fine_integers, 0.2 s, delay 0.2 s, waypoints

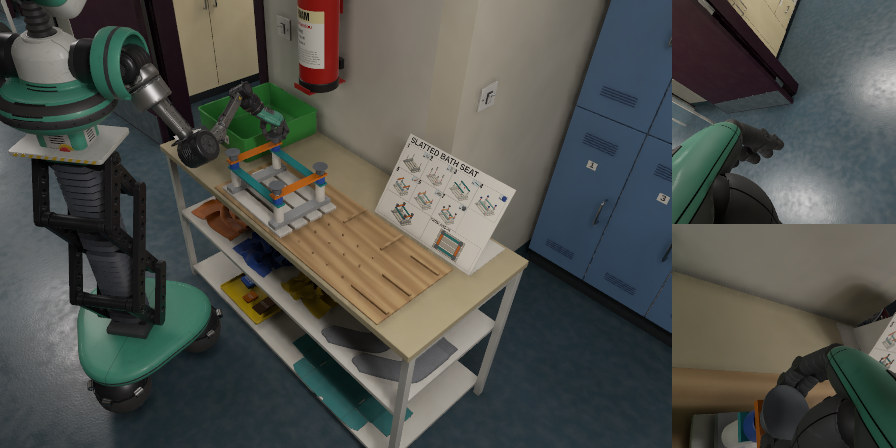R 377 -513 172, 2 1 -100, 31 -95 0, 28, tips 16 24 124, 24 69 124, 6 66 124, -10 42 56, -22 42 51. L 329 379 331, 0 0 -100, -100 -1 0, 96, tips 15 12 123, 21 -106 124, 4 -106 125, -13 -107 122, -28 -104 102. Base. Camera -1294 -976 1220, 76 10 -65, 15 -99 2
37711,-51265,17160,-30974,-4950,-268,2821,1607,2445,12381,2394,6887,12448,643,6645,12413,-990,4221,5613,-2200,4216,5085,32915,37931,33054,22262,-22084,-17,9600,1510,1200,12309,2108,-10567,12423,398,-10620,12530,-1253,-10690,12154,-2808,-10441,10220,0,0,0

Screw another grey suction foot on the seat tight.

37560,-51453,17173,-31420,393,-17,3070,1590,2263,12397,2397,6987,12449,654,6867,12417,-1000,4239,5603,-2137,4134,5143,32904,37816,33096,22219,-22207,-7,9600,1507,1196,12310,2112,-10563,12425,395,-10616,12531,-1257,-10692,12153,-2810,-10439,10221,9,36,-2
